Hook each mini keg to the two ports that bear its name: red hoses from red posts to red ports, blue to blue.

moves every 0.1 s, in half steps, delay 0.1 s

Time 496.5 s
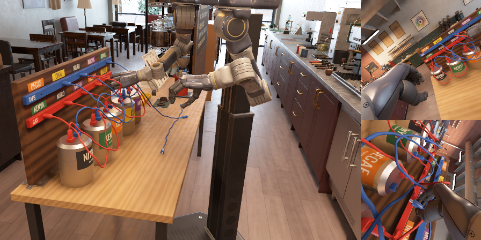C522 R418608624414531541457500410012t516536624i522563626m504562626r487555622l472557609e505564693 L502582501454588514588547491027t515474624i521433625m504433625r488432622l472431609e582585546

R494508478t502526489i499482494l500499500
Rt502522491i499484495m501492497
Rt502525489i498483494m501491496
R504498500t502528488i499481493r500499500
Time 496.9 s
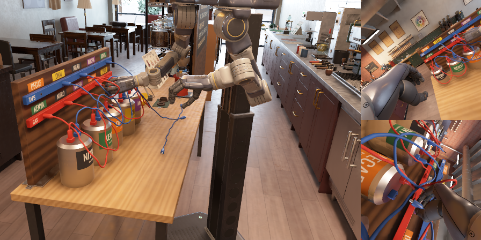C522 R415611619413529539459500409011t516536624i521563626m504561626r487555622l472556609e503569689 L502583501454588514588547491027t515474624i521433625m504433625r488432622l472431609e582585546

Rt503529487i499480493m500490496
hold
hold
R504514500509500509500t502528488i499481493
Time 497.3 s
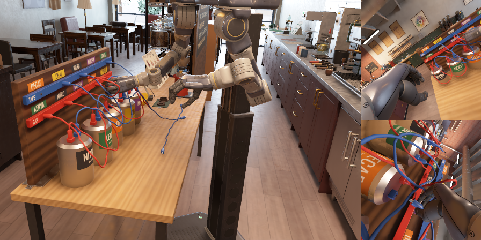C522 R416611619413529539459500409011t516536624i521563626m504561626r487555622l472556609e503569689 L502583501454588514588547491027t515474624i521433625m504433625r488432622l472431609e582585546

R506530501516500519500t501523491i500484494m501492496
R510536501520500520500m501492497r500499500
R510534499520500518500t502526489i500482493m501491496
R506528499511500511500t502529487i499481493
